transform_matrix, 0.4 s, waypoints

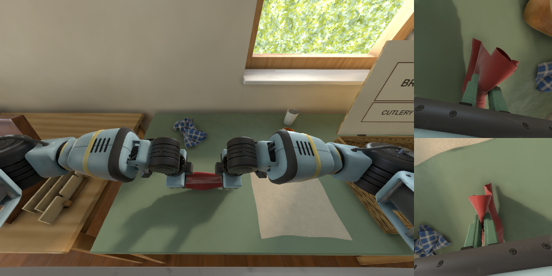R 451 -62 71, 28 10 -95, -96 0 -29, 6. L 453 83 69, 29 -9 -95, 96 0 29, 19. Base. Head 0 45. Camera 189 0 530, 71 0 -70, 0 -100 0
right matrix: 0.031 -0.958 0.284 0.451 -0.995 -0.004 0.096 -0.062 -0.091 -0.286 -0.954 0.071; gripper: 0.006
left matrix: 0.024 0.957 0.288 0.453 0.996 0.000 -0.085 0.083 -0.081 0.289 -0.954 0.069; gripper: 0.019
base: 0.000 0.000 0.000
head: 0.002 0.782

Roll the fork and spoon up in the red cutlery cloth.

right matrix: 0.032 -0.948 0.316 0.447 -0.996 -0.003 0.092 -0.062 -0.086 -0.318 -0.944 0.063; gripper: 0.005
left matrix: 0.017 0.945 0.327 0.449 0.995 0.014 -0.094 0.083 -0.094 0.327 -0.940 0.062; gripper: 0.017
head: 0.002 0.784
